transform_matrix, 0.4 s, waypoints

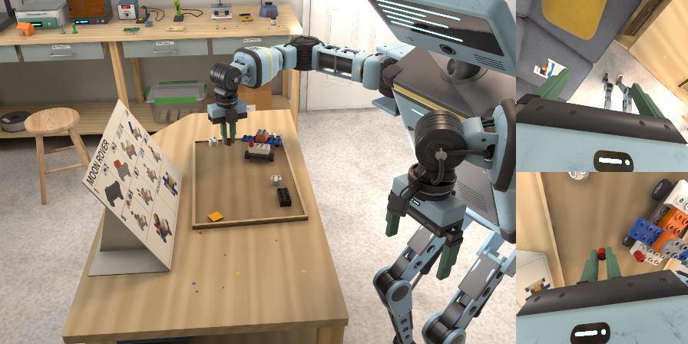R 481 -515 907, 1 1 -100, -100 6 -1, 14. L 497 283 1080, 0 0 -100, 0 -100 0, 110. Camera 1013 703 1628, -39 -75 -54, -88 47 -2
right matrix: -0.064 -0.998 0.012 0.481 -0.998 0.064 0.006 -0.515 -0.007 -0.011 -1.000 0.907; gripper: 0.014
left matrix: 1.000 0.001 0.000 0.497 0.001 -1.000 -0.001 0.283 0.000 0.001 -1.000 1.080; gripper: 0.110

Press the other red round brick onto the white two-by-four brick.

right matrix: -0.362 -0.932 0.004 0.402 -0.932 0.362 0.007 -0.468 -0.008 -0.001 -1.000 0.933; gripper: 0.000
left matrix: 1.000 0.002 0.001 0.497 0.002 -1.000 -0.001 0.283 0.001 0.001 -1.000 1.080
